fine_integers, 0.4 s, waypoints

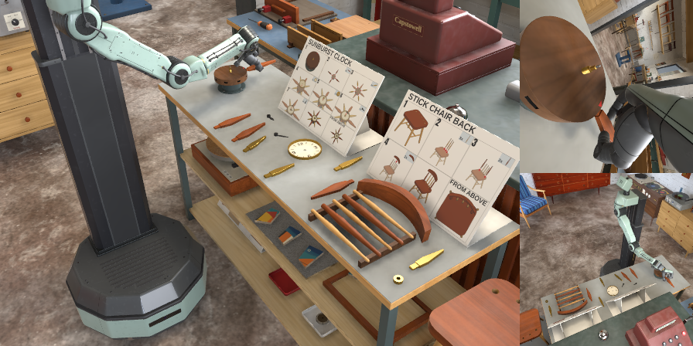R -145 731 56, -2 54 -84, -100 -4 -1, 15, tips 23 32 129, 23 79 131, 8 54 76, -14 52 67. Base. Camera 1746 -335 1105, -70 39 -60, 52 85 -5
-14455,73109,5556,-19403,18618,5599,1543,2306,3213,12898,2308,7922,13060,792,5411,7582,-1412,5161,6688,0,0,0

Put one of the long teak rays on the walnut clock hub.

-14448,72229,5497,-19287,18724,5683,29,2318,3824,12625,2419,7215,12773,794,5320,7563,-1410,5165,6681,-50,0,3
